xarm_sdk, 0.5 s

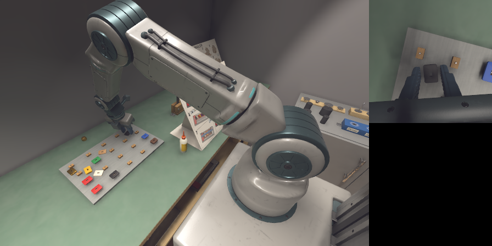R 662 -23 27, 11 -26 -96, -93 -37 0, 31. Base. Camera 82 300 562, 46 -63 -62, -80 -60 1
arm.set_servo_cartesian([662.0, -22.9, 27.1, -179.8, -16.2, -68.5])
arm.set_gripper_position(243)
base.move(0.0, 0.0, 0.0)

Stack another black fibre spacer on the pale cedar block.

arm.set_servo_cartesian([662.2, -22.8, 25.1, -179.8, -16.3, -68.5])
arm.set_gripper_position(119)
